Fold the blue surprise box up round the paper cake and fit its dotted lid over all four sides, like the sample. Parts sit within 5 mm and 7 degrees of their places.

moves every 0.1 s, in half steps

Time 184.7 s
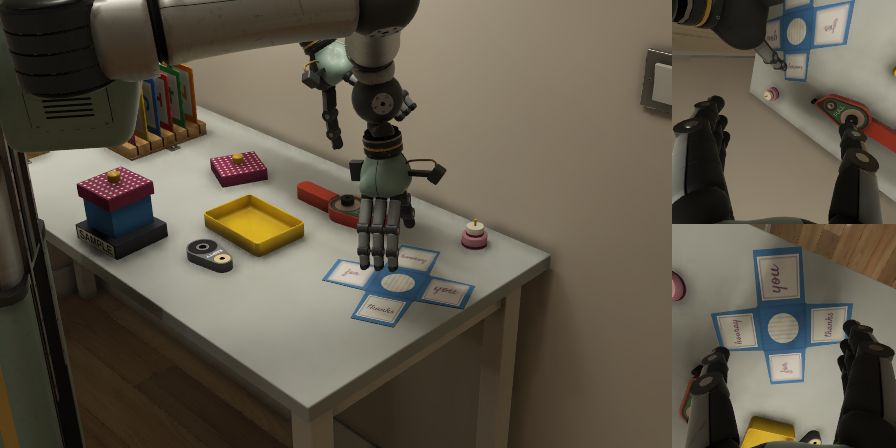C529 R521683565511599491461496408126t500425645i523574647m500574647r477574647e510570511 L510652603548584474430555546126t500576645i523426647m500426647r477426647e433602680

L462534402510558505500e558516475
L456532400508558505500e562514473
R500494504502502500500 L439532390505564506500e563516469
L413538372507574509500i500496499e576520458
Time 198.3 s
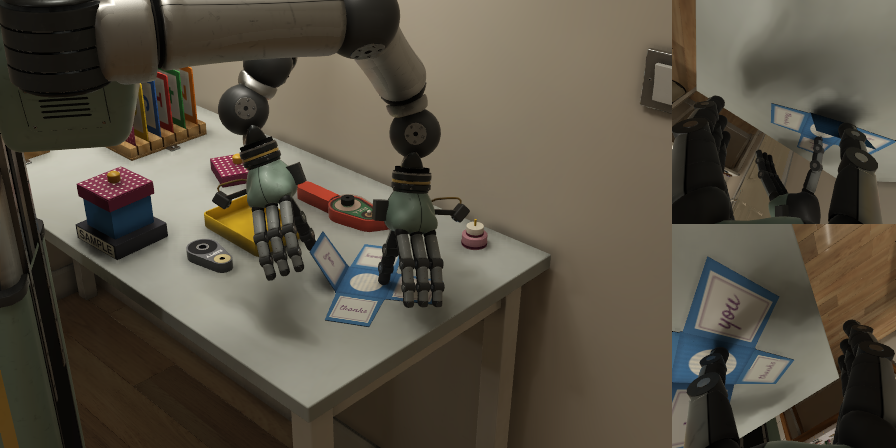C529 R524693547491593464533469411126t500424644i523574647m500574647r477574647e506580521 L481682555532588466525527593126t500575645i523426646m500426646r477426647e486590645

R499516488 L565496469521482486500
L560498475515488491500
R497514492 L554502480506494497500
R498508496t500508504 L549510486502498496500e505496488
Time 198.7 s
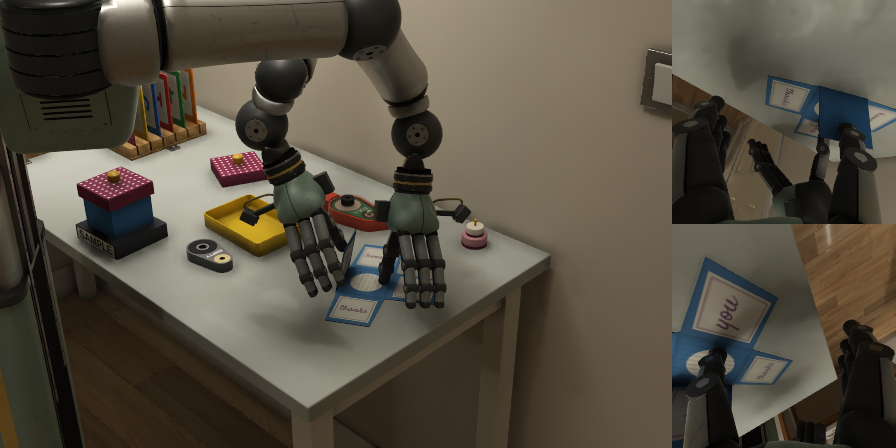C529 R524693546491593464534469411126t500422644i523574647m500574647r477574647e506580521 L496683549542589481517513598126t500575645i523426646m500426646r477426647e495588626

R500502500 L545518488500500496500t500501499e500502496
Rt500508504 L541522487e498508502
R501502494 L535524487e498512502
R504486494 L523518490e500508502
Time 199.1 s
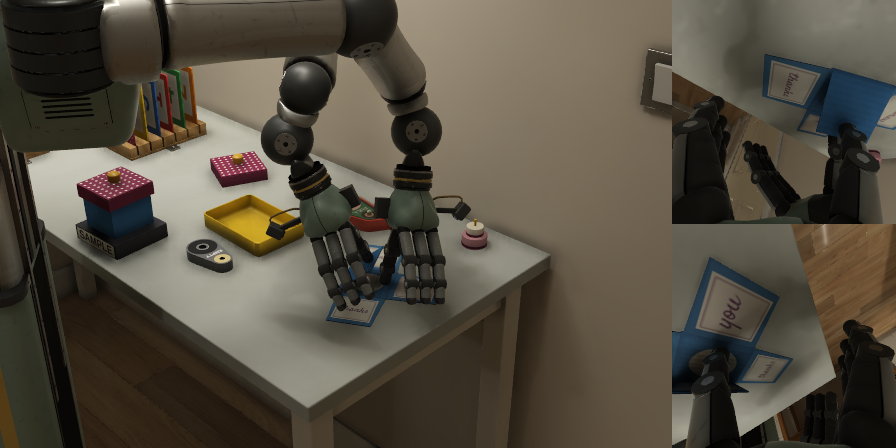C529 R525692547491592461534466412126t500425646i523574647m500574647r477574647e504580523 L506688546543588481517512598126t500575645i523426646m500426646r477426647e495589625

R508466497t500506502 L510512495
R510444497t500499499 L504508496498502500500
R512432495t500496498 L502510496496502500500
R515430491t500494498e500448498 L502512498490504501500
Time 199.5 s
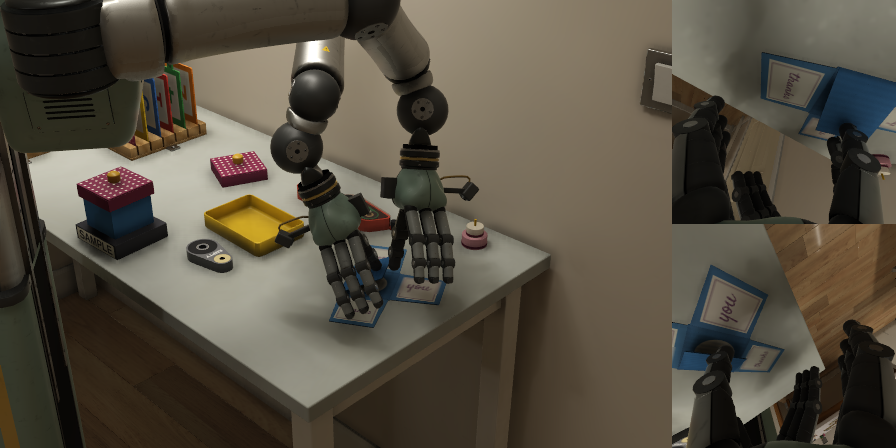C529 R528682547492591459533464413126t500429647i523574647m500574647r477574647e505574523 L508691545543588480518514597126t500576644i523426646m500426646r477426647e494591626

R517430491t500496498e500448496 L502512500486508501500
R523440492 L504510504484508503500
R527462490498502500500 L502510502484508505500
R529492484499514492500
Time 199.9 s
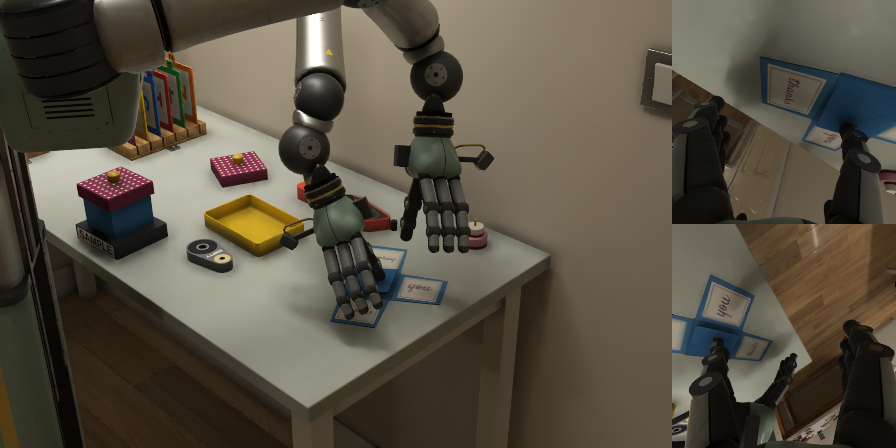C529 R533669545492591459532463413126t500425645i523574647m500574647r477574647e505564522 L509693545539586468522525594126t500577644i523426646m500426646r477426647e490591636

R524524480499524484500 L500504500t500499501
R518546479500528482500
R511556485500528482500 Lt500499501
R501568490500528482500
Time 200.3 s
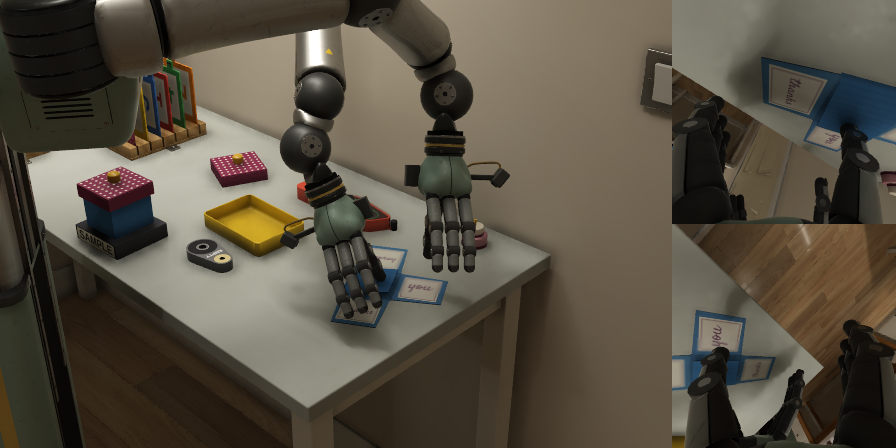C529 R537678541495591459509459409126t500425645i523574647m500574647r477574647e506571521 L509693545539586468523525594126t500577644i523426646m500426646r477426647e490591636

R494574496500524482500 Lt500498501
R492562497501514488500 L498504500496502500500
R496540500e496540504 Lt500498501
R498518500
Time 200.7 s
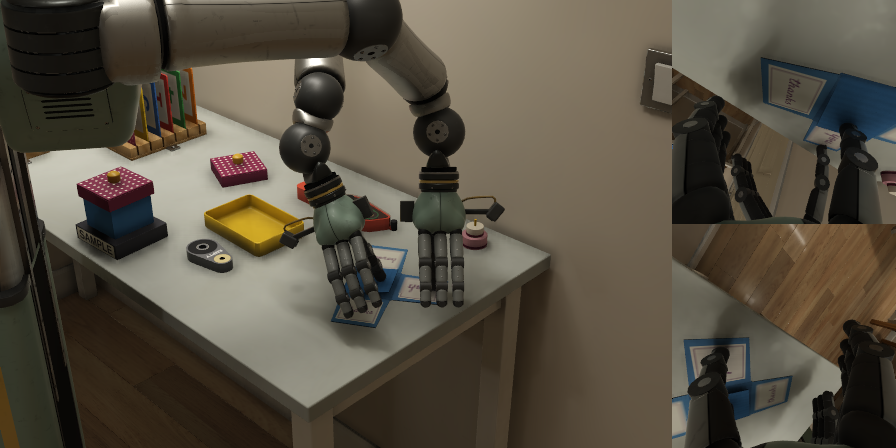C529 R536690541498591459495459409126t500425645i523574647m500574647r477574647e506582521 L508693546540586468523525594126t500576645i523426646m500426646r477426647e490591637

hold
hold
hold
Rt500498500 Lt500497501
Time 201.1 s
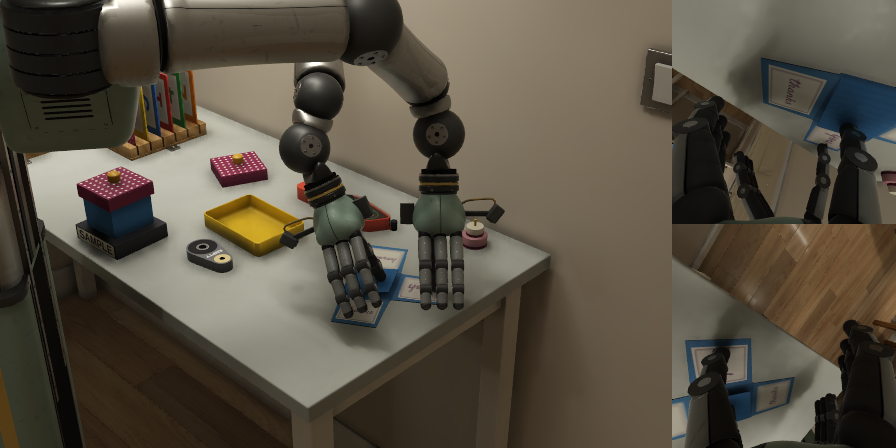C529 R537691541499592460495460408126t500425645i523574647m500574647r477574647e506582520 L508693546540586468523525594126t500576645i523426646m500426646r477426647e490591637

hold
hold
hold
R498504498t500497499
R498504496t500497498 Lt500497501 B500499502
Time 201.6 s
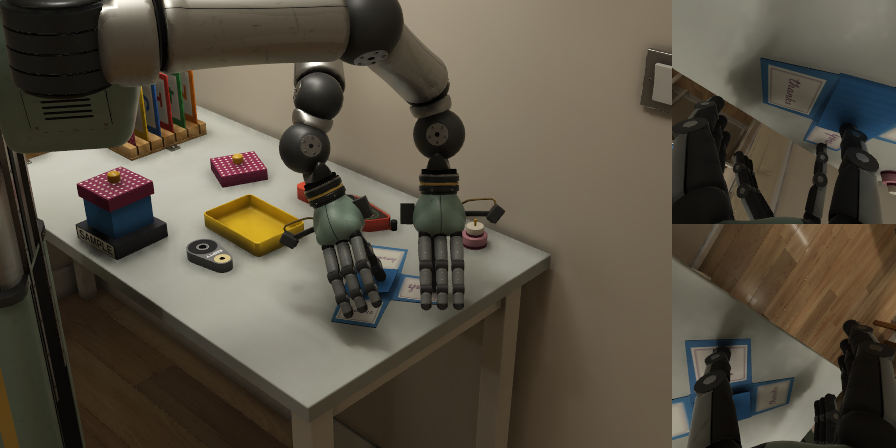C529 R537691541499592460495460408126t500426646i523574647m500574647r477574647e506582520 L508693546540586468523525594126t500576645i523426646m500426646r477426647e490591637

R497504494498502502500 L500504496498502502500 B500498504
R497504494t500496498 L498506496498504502500t500497501 B500497506
R495502492496504500500t500496498 L499504494496504502500 B500496507
R495502490496504500500t500496498 L499504494496504502500 B501495508
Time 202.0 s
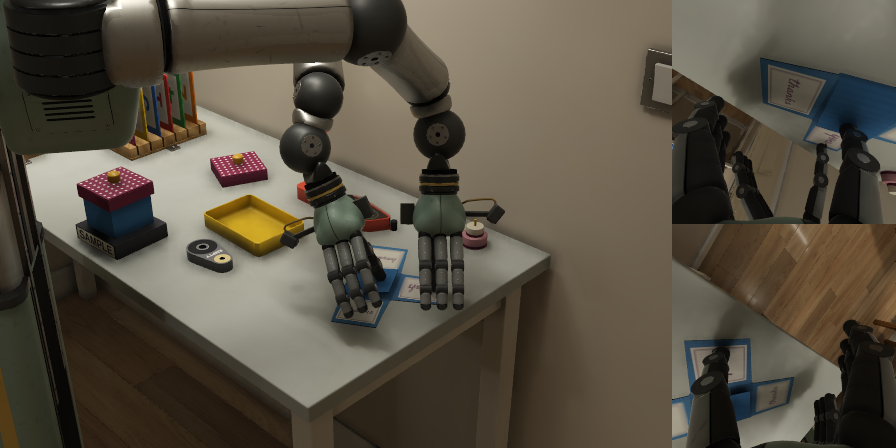C529 R537691541498592460495460408126t500425645i523574647m500574647r477574647e507582519 L509693546539586468523525594126t500576644i523426646m500426646r477426647e488591637

R495504490498504500500 L497504494496506502500 B501494510
R495504488498504502500t500497498 L499504492496506502500 B501494512
R495502486496506502500 L499506492498506500500t500496502 B500493513
R495502486496506500500 L499506492498506500500 B500492514
